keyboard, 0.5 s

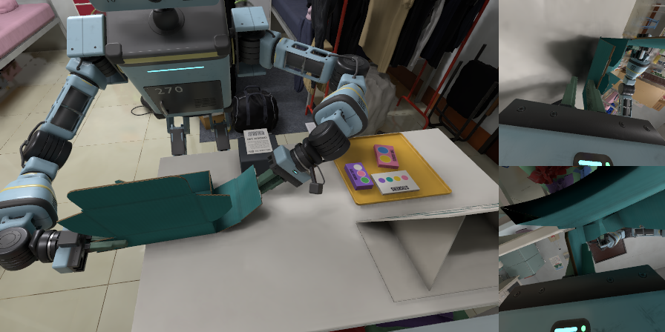R -312 539 283, 96 20 18, -15 -15 98, 3. L 14 513 417, -75 65 -9, -65 -76 -9, 19. Base. Camera 586, -2 72 69, 100 3 0

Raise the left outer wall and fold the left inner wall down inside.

R> d1 f1 j1 x3 L> a60 r8 s8 k2 j13 z57
